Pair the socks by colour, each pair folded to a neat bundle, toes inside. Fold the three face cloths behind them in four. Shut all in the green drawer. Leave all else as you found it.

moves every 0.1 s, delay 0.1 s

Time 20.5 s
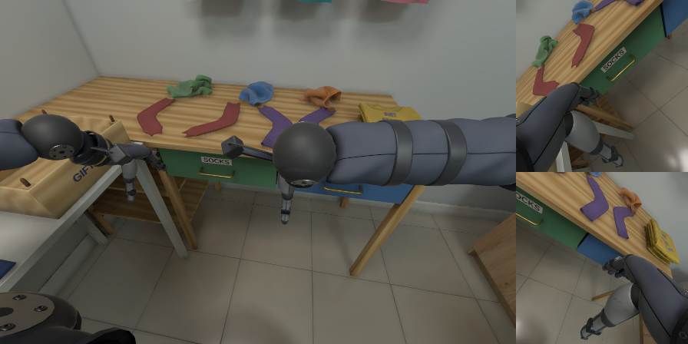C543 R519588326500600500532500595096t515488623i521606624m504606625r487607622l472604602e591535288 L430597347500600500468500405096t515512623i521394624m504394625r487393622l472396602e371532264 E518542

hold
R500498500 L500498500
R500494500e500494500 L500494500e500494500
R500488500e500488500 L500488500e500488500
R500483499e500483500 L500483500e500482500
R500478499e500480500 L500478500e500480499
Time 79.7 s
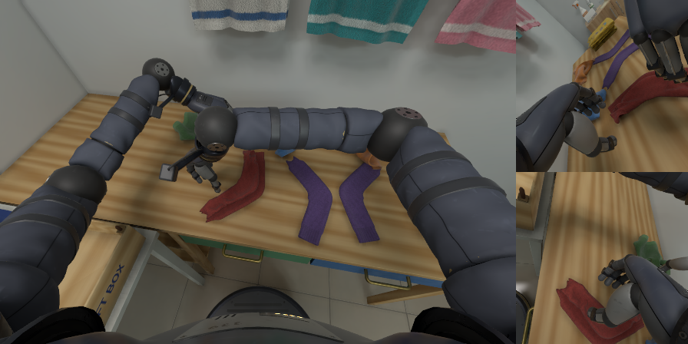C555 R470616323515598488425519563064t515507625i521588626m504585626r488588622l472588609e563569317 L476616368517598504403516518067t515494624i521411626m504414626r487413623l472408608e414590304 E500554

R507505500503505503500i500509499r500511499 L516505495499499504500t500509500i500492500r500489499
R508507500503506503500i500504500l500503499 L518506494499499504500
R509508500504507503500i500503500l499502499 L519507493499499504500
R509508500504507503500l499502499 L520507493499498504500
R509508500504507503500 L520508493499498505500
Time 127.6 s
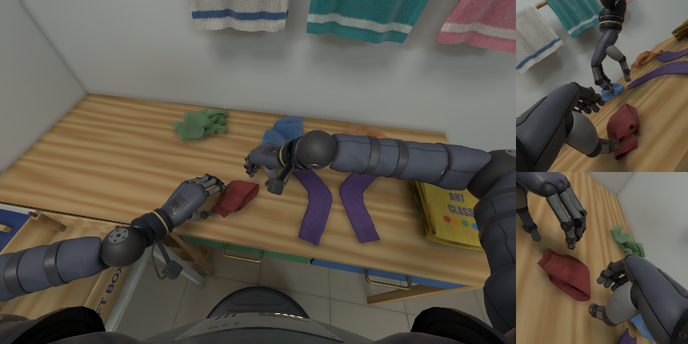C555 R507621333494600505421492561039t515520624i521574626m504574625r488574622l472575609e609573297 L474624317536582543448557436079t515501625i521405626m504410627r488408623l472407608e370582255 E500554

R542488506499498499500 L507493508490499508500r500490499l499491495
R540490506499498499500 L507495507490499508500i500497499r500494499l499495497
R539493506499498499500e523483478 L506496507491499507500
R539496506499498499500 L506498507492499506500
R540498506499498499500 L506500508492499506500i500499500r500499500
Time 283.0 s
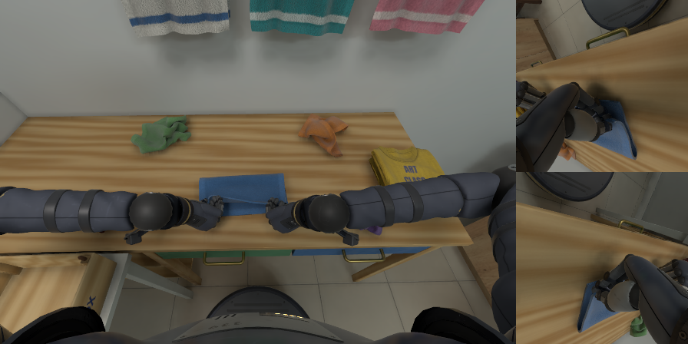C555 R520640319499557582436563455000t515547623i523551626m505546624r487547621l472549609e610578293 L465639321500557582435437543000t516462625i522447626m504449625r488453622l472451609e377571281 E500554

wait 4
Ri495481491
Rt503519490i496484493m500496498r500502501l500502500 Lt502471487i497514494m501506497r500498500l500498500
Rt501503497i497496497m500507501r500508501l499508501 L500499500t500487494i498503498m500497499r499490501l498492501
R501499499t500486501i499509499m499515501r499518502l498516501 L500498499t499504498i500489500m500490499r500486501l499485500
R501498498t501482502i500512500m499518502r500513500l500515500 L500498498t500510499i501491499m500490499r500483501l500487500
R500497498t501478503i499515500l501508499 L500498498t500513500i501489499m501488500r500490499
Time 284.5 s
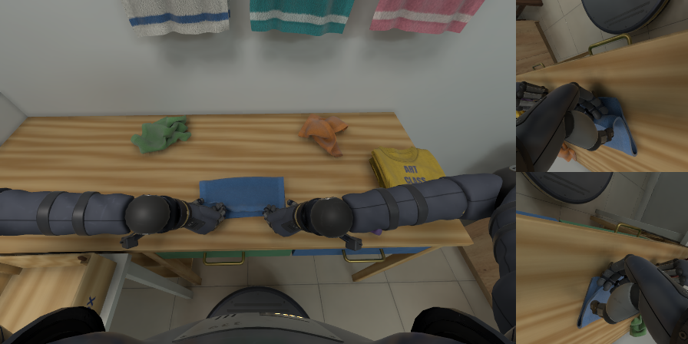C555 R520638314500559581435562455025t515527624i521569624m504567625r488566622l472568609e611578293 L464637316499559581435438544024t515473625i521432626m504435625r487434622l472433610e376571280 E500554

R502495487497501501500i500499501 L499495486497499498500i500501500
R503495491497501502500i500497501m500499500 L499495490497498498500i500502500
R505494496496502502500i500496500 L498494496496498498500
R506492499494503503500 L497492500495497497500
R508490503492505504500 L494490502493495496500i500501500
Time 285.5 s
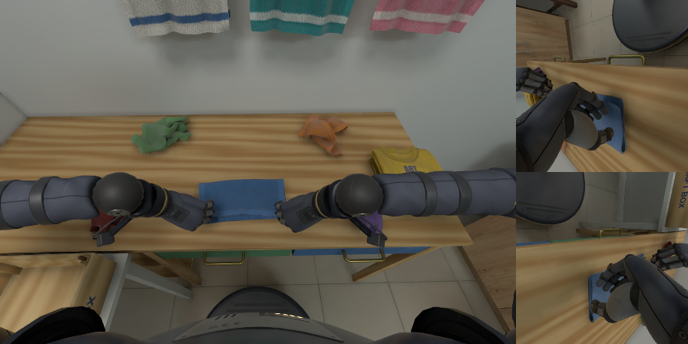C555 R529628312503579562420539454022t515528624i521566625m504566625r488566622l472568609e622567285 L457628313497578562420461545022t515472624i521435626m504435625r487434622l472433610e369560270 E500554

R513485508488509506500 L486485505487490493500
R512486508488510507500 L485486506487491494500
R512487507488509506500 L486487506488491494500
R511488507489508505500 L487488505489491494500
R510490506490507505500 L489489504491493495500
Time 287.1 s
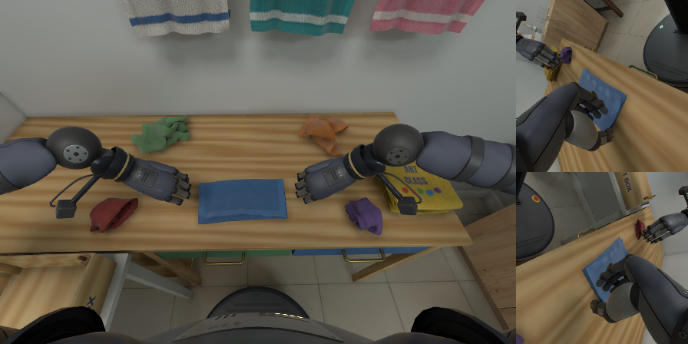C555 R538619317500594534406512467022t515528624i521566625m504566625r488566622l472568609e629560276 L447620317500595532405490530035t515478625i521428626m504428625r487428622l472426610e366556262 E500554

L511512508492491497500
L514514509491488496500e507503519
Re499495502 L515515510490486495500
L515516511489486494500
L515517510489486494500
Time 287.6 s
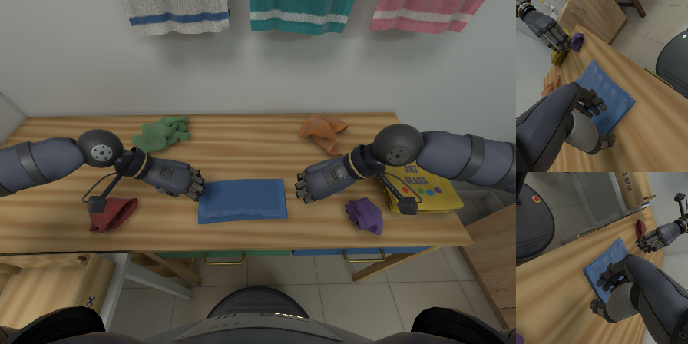C555 R538618317500594534406512467022t515528624i521566625m504566625r488566622l472568609e629559276 L454627321503599515400501509040t515481624i521426626m504426625r487425622l472424609e370558272 E500554

L514515510490487495500
L512513508491489495500
L509509506494492496500
R500500500 L505506504496495498500
L502503502
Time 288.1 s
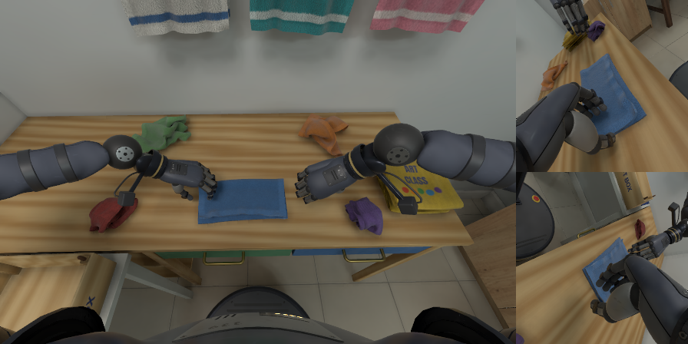C555 R538618317500594534406512467022t515528624i521566625m504566625r488566622l472568609e629559276 L460633324509600501401509490040t515481624i521426626m504426625r487425622l472424609e373562278 E500554

L501501500500499500500
hold
hold
L500505500
L500511500
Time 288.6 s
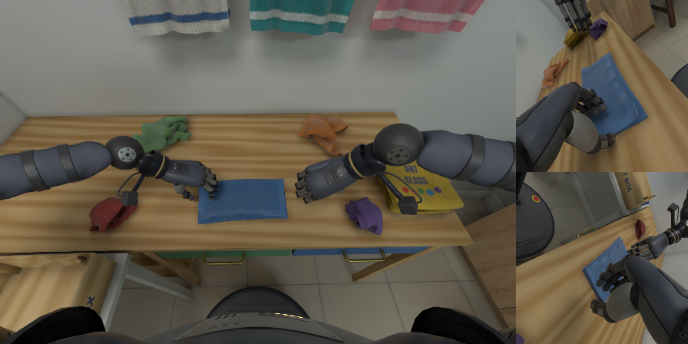C555 R538618317500594534406512467022t515528624i521566625m504566625r488566622l472568609e629559276 L460634325509600501401509489040t515481624i521426626m504426625r487425622l472424609e373563278 E500554

L500514499
L499513500
L499509500
hold
hold
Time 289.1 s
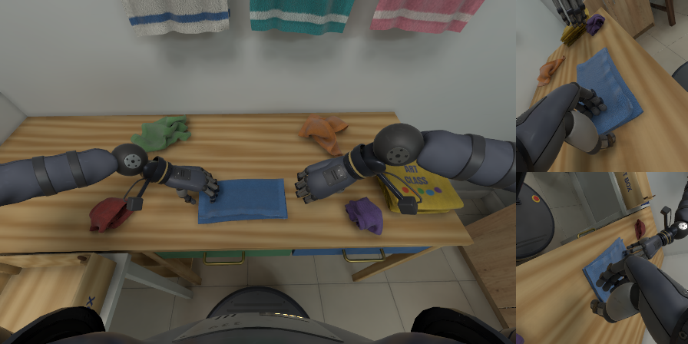C555 R538618317500594534406512467022t515528624i521566625m504566625r488566622l472568609e629559276 L460640324509600501401509489040t515481624i521426626m504426625r487425622l472424609e374565279 E500554

hold
L500500500
L500501500
L500503500
L500503500
L501503500
hold
L500502500
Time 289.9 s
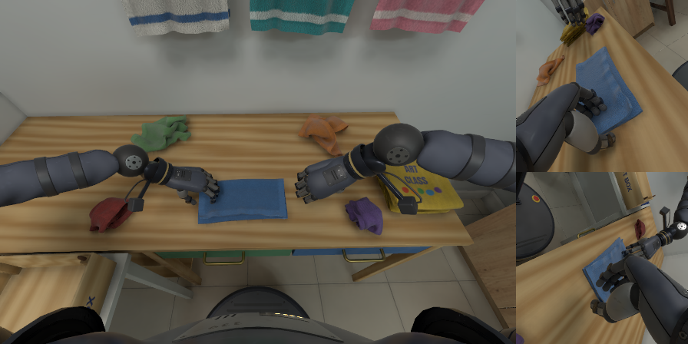C555 R538618317500594534406512467022t515528624i521566625m504566625r488566622l472568609e629559276 L461641325509600501401509489040t515481624i521426626m504426625r487425622l472424609e375566279 E500554

hold
L500502500
Lm500499500
L500502500
Li500499499
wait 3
Lt500495500i500503501m500504501r500505500l500506500
L502502500
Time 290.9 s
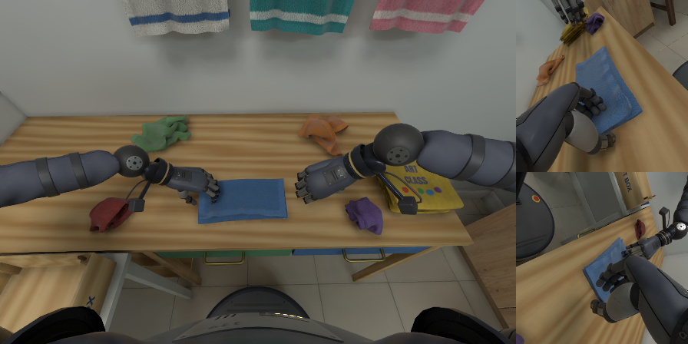C555 R538618317500594534406512467022t515528624i521566625m504566625r488566622l472568609e629559276 L461641325509600501401509489039t515480624i521426625m504427625r487426622l472425609e374566279 E500554

L503502500t500495500i500503501m500505500r500505500l500506500
L503502500t500495500i500505500m500506500r500505500l500505500
L503502500i500505500m500505500r500505500l500505500
L503503500t500496500i500505500m500505500r500505500l500505500
L503503500t500495500i500505500m500505500r500505500l500505500
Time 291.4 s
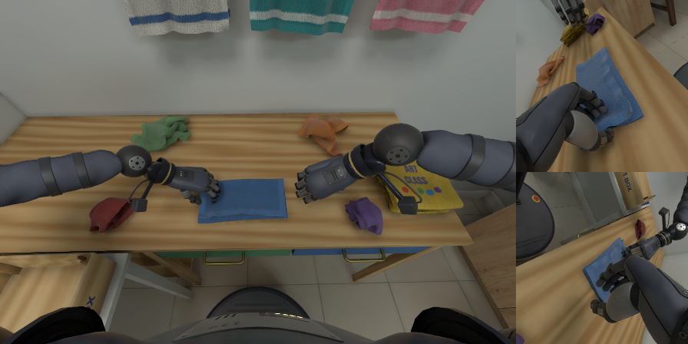C555 R538618317500594534406512467022t515528624i521566625m504566625r488566622l472568609e629559276 L462641325509600502401509489024t515473625i521434625m504434625r487435622l472434609e375566280 E500554

L502503500t500495500i500505500m500505500r500505500l500505500
L502503500t500495500i500505500m500505500r500505500l500505500
L502503500t500495500i500505500m500505500r500505500l500505500
L502503500t500495500i500505500m500505500r500505500l501505500
L502504500t500494500i500505500m500505500r500506500l501505500
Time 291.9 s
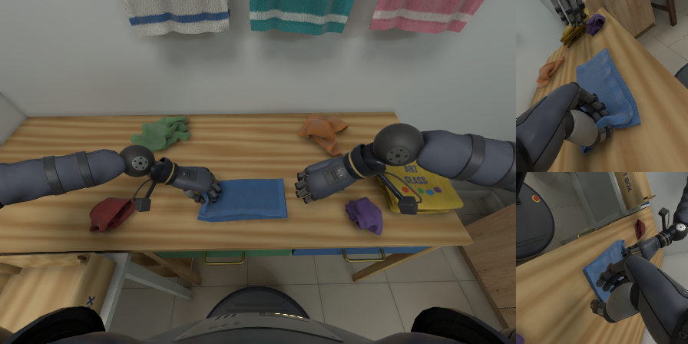C555 R538618317500594534406512467022t515528624i521566625m504566625r488566622l472568609e629559276 L464641325509600502401509489011t515467625i521441626m504441625r487442622l472442609e376566281 E500554

L502504500t500493499i500506500m500505500r500506500l500505500
L501504500t500494499i500506500m500505500r500506500l500505500
L501504500t500497499i500507499m500505500r500506499l500505500
L500504500499500500500i500508499m500506500r500506499l500504500
Lt501483495i499508497m500503498r500503499l500502500
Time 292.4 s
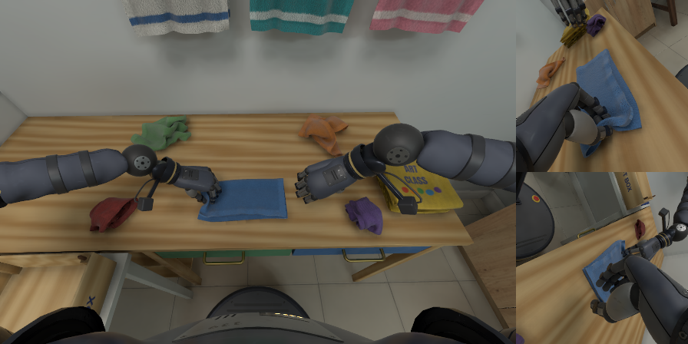C555 R538618317500594534406512467022t515528624i521566625m504566625r488566622l472568609e629559276 L465640325509600501401510489007t515469626i521447626m504447626r487451622l472450609e376567282 E500554

Lt502471490i499512495m501505497r501502500
L498504499t504462484i498517492m501507495
hold
Lr500502499
hold
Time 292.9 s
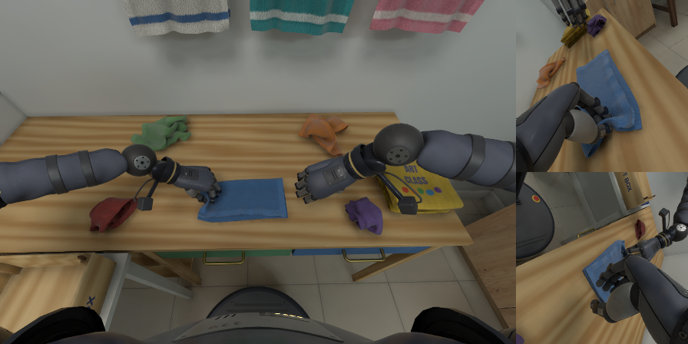C555 R538618317500594534406512467022t515528624i521566625m504566625r488566622l472568609e629559276 L465640325509600501401510489003t516464625i524448626m504445625r487452622l472451609e376566282 E500554

hold
R502499501499501500500 L500501499499500502500
R505498503498502500500 L501498500499500504500
R509497504497503501500 L502493500499500506500
R512496505497504501500 L504488500499500507500
R514495505496505501500 L505485500499500508500
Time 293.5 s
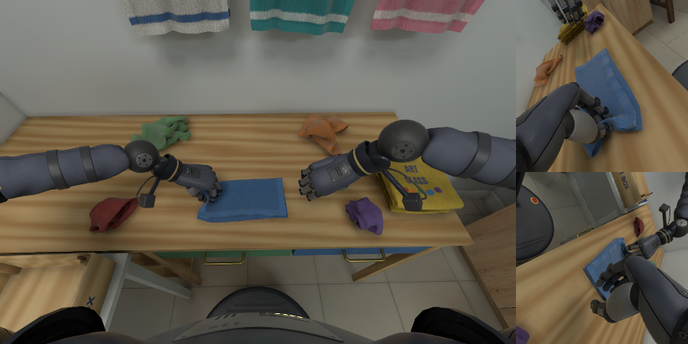C555 R541617318500595531405510471022t515528624i521566625m504566625r488566622l472568609e631558273 L466638325502600500401502489003t516464625i524448626m504445625r487452622l472451609e378564284 E500554

R516495506495505501500 L506484501499500509500
R519494508495506502500 L508485501499501509500
R522493510495507502500 L511486501499501510500
R526492511494509502500 L514486500499501510500
R529492513494510502500 L517485500499502511500
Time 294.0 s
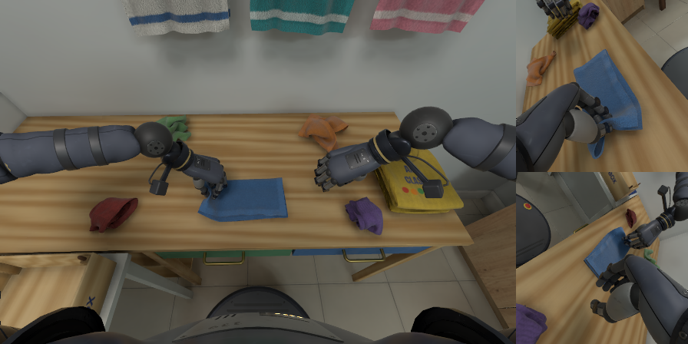C555 R552614322500598522402504482022t515528624i521566625m504566625r488566622l472568609e634557267 L470630325485599498402485490003t516464625i524448626m504445625r487453622l472451609e384558293 E500554

R529492514493511502500 L519487500499502511500e525486526
R529492515493512502500 L520489500499502511500e528486526
R529492517493513501500 L520491501499502511500e530487525
R529493519493515501500 L522492501499501511500e534488525
R528493521492516501500 L523493501499501512500
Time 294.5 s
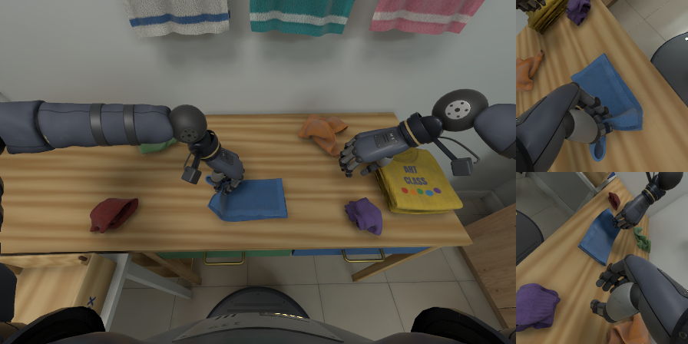C555 R568610330500600509400500505022t515528624i521566625m504566625r488566622l472568609e635555263 L480625325465594497406465493002t516464625i524448626m504446625r487453621l472451609e400552307 E500554

R527493521493516501500 L523494501499501511500
R521495517495513500500 L518496501500501509500i496516493
R515496511496509500500 L513497500500501506500
R507497505 L506498500
Li501518492
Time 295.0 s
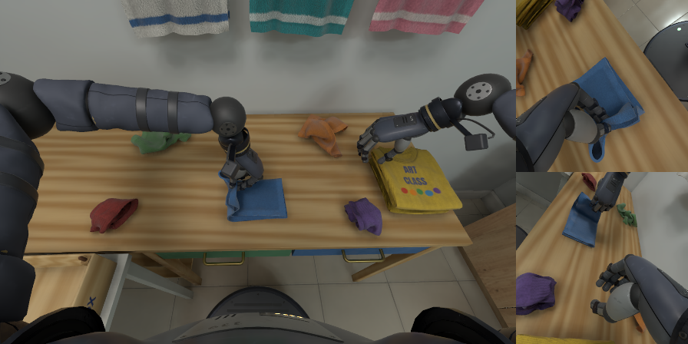C555 R578608337499600499403500525022t515528624i521566625m504566625r488566622l472568609e635555263 L488622326453588497412452495002t513463625i518447626m504446625r487453621l472451609e413549314 E500554

R499500500500500499500
hold
hold
hold
hold
L505501500500500503500
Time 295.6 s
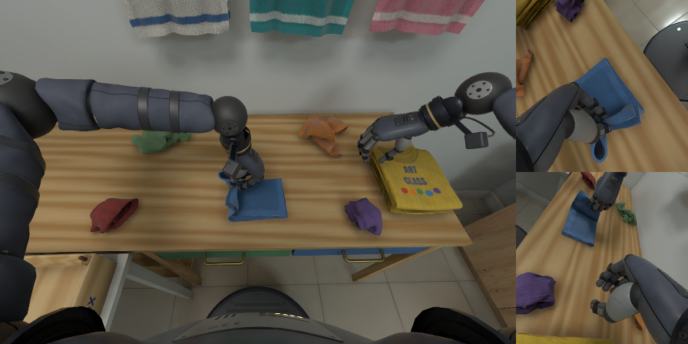C555 R578608337500600499403500525022t515528624i521566625m504566625r488566622l472568609e635555264 L488622326453588497412453495002t514463625i520447626m504446625r487453621l472451609e413549314 E500554

L511502500500501506500
L519503500499502509500
L524503501499502512500
L526504501500502514500e552496511
L525505501500502513500e550496507
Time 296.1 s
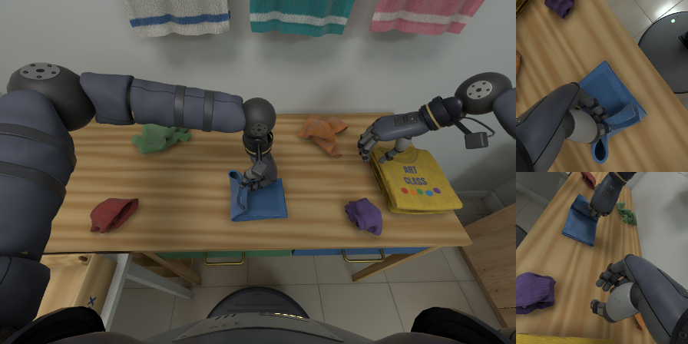C555 R578608337500600499403501525022t515528624i521566625m504566625r488566622l472568609e635555264 L497624326438578498422438498002t514463625i520447626m504446625r487453621l472451609e432549319 E500554

L523506500500502512500
L521508500500501511500
L520510501500501510500e539515500
L518513500500501510500e534522497
L516514500500501509500e532526496
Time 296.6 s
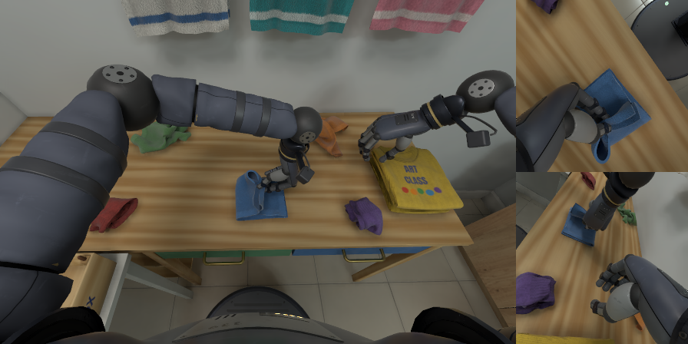C555 R578607337500600499403501525022t515528624i521566625m504566625r488566622l472568609e635555264 L507628327423564499436423500002t515463625i520447626m504446625r487453621l472451609e455553319 E500554

Re501499499 L514513500501501508500e525524494
L512512500500501506500e522521494
L510511500500500505500e520514494
L508512499500500504500e516515494
L507510500501500503500e512515494
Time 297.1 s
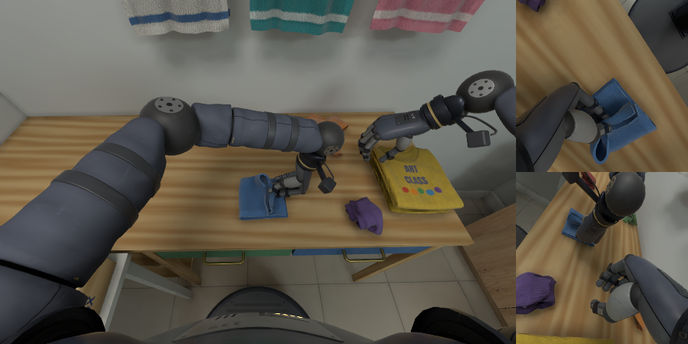C555 R578607337500600499403500525022t515528624i521566625m504566625r488566622l472568609e635554264 L513633327416555499445416500002t515463625i520448626m504447625r487453621l472451609e466563316 E500554

L505508500501500502500e509513495
L503506500500501502500e507509496
L502503500e505504498
Le501502499
hold
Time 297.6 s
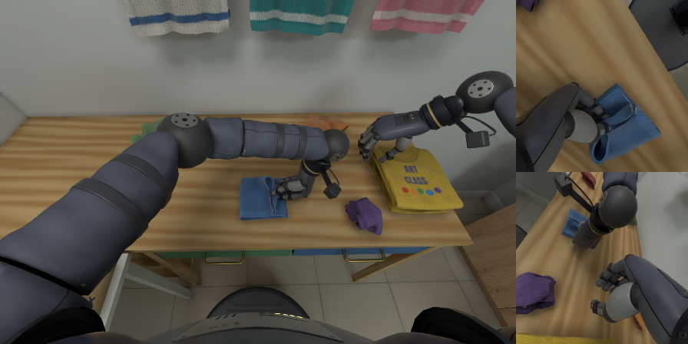C555 R578607337500600499403500525022t515528624i521566625m504566625r488566622l472568609e635554264 L515636327415553500447415500001t515463625i520448626m504447625r487453621l472451609e470568314 E500554

hold
hold
L502500500
L504500500e503505498
L506500499e505507497
L507500499500499500500e505508496
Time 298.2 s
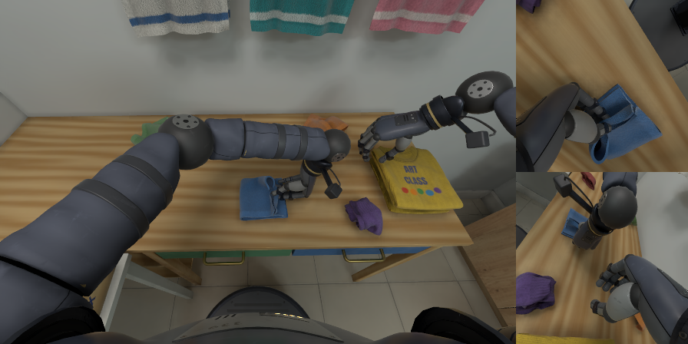C555 R578607337500600499403500525022t515528624i521566625m504566625r488566622l472568609e635554264 L516636327415553500447415500001t515463625i520448626m504447625r487453621l472451609e471569314 E500554

L506500500e505507496
L504500500e503507497
L502500500
hold
hold
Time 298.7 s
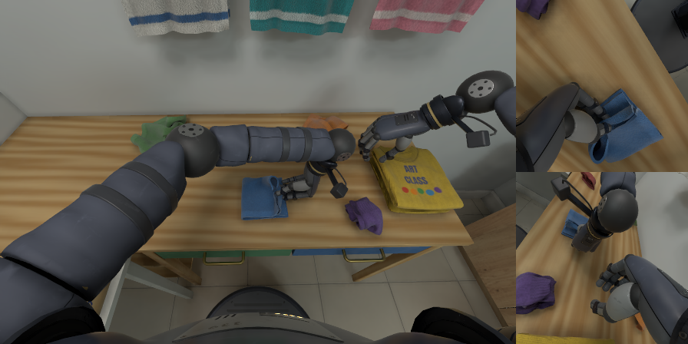C555 R578607337500600499403500525022t515528624i521566625m504566625r488566622l472568609e635554264 L519636326415553499447415500001t515463625i520448626m504447625r487453621l472451609e472572312 E500554

L500500500
Lt504468485i500517492
L500500500500500499500t503477490i500510495m500503498r500496501l499496501
L500499500t502494497i502496500m500495500r500487501l499491501e497506499
L501499500500500499500t501506499i502487501m500490501r500484500l500485500e498508498
L501499500500501499500t500509500i501489500m500490501l501486500e498505499
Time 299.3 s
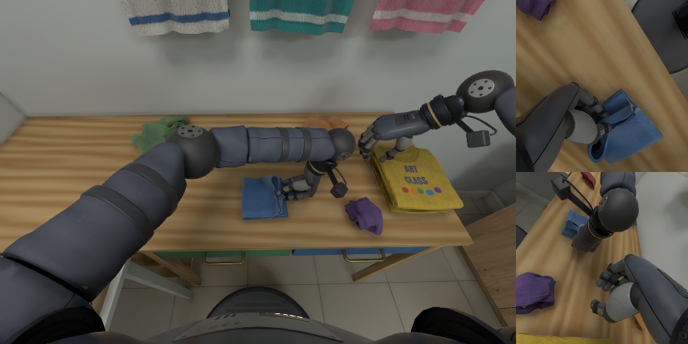C555 R578607337500600499403500525022t515528624i521566625m504566625r488566622l472568609e635554264 L519636327416554499446416499007t515463624i521441626m504441625r487442622l471442610e472574312 E500554

L501498500500501498500t500510501i500492499r500493499l501492499e498501501
L502497500500500497500t500505500i500499499m500498500e496500501
L504498500500500497500t500501500r500499500l500499500
L506498500500500496500l500499500
L509497500500499495500
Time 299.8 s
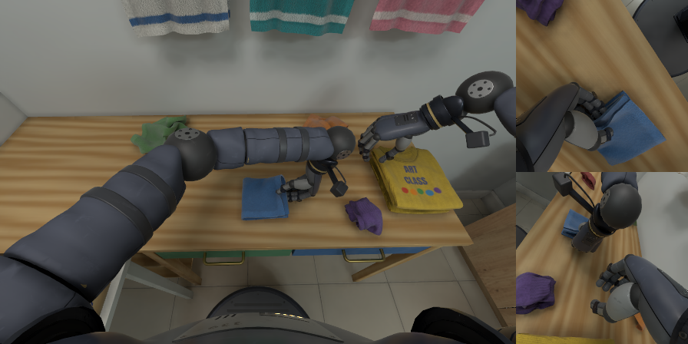C555 R578607337500600499403500525022t515528624i521566625m504566625r488566622l472568609e635554264 L521636327419558500442419500021t515471624i521435625m504435625r487435621l472433609e471575312 E500554

L510497501500499494500
L511497500500499493500
L510497500501498492500
L508496500501498491500
L505496501500498490500
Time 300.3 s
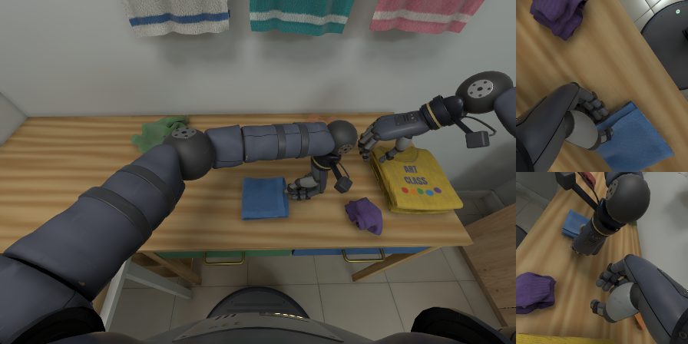C555 R578608337500600499403500525022t515528624i521566625m504566625r488566622l472568609e635554264 L527634327427569498431427498021t515471624i521436625m504435625r487435621l472433609e469575313 E500554

L500493502500498489500
L496490502501497488500
L491486503502496485500
L488483503502496483500
L486480503501495483500
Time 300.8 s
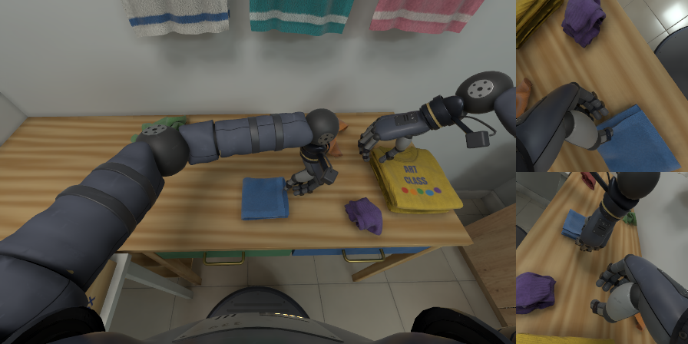C555 R578608337500600499403500525022t515528624i521566625m504566625r488566622l472568609e635554264 L525629328447585497416447492021t515471624i521436625m504435625r487435621l472433609e452576316 E500554

L486480502501495483500
L487481502502495484500e459502498
L488483502502496486500
L491487502501497490500
L494492501500498493500
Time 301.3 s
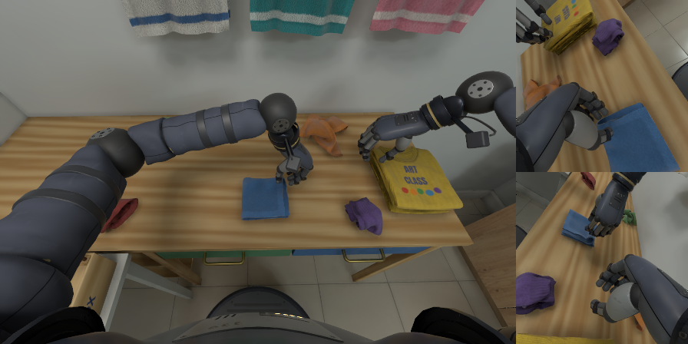C555 R578607337500600499403500525022t515528624i521566625m504566625r488566622l472568609e635554264 L520620329472596496405472484021t515471624i521436625m504435625r487435621l472433609e433577315 E500554

L497496501
hold
hold
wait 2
L497501499500499499500t500509500i500491500m500491500r500491500l500491500
L495502498501499498500t500517500i500483500m500487500r500483500l500486500
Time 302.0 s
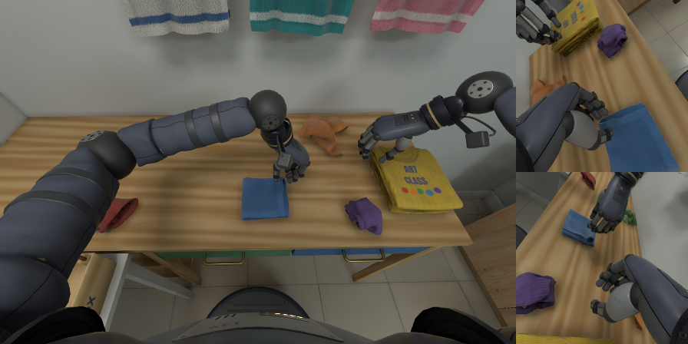C555 R578608337500600499403500525022t515528624i521566625m504566625r488566622l472568609e635554264 L519619329475597496405474483022t515471624i521435625m504435625r487435622l472433609e430578314 E500554

L490505497501499496500t500519500i500481500m500482500r500484500l500482500
L487506496501499494500m500487500r500488500
L484508495501499493500
L483509495501499493500l501498500
L483510495501498493500
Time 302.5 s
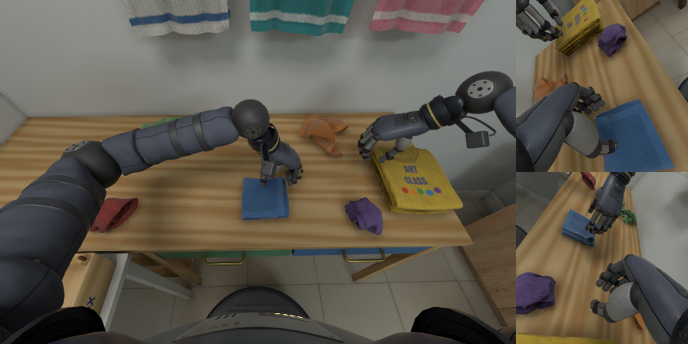C555 R578607337500600499403500525022t515528624i521566625m504566625r488566622l472568609e635554264 L513622328484599497403484481062t515492624i521415625m504415625r487415622l472413609e419583309 E500554

L484511495502498493500
L487511496502499494500
L490511497501500496500
L494512498500500497500
L497513500500500497500
